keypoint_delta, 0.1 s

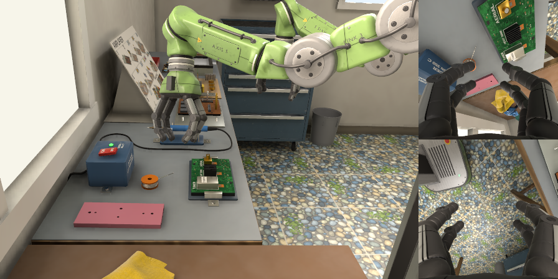R 240 338 1119, -2 100 -1, -84 -1 54, 94, tips 18 -57 147, 18 53 147, -18 53 147, -18 -53 147. L -60 338 737, -1 93 -37, 89 -16 -44, 44, tips 18 30 146, 18 -30 147, -18 -30 147, -18 30 147. Base. Camera 453, 2 42 91, 100 -4 0

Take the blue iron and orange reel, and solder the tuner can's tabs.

R461505477508496534512503467t500507500i500489500m500489500r500511500 L495503495485498492516506517t500501500i500499500m500500500r500500500
